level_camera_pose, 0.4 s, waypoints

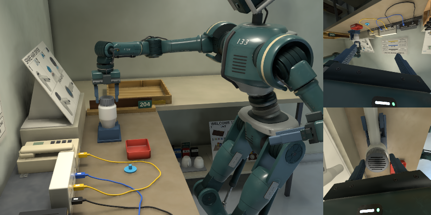R -228 448 1323, -1 100 0, 97 1 26, 69. L 296 370 783, -87 36 34, -44 -28 -85, 110. Base. Camera 623, 0 34 94, 100 0 0
R443612581499600500597501526069 L574593446413536534456472415110 B500500500

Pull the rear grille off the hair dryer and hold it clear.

R443612581499600500597501526048
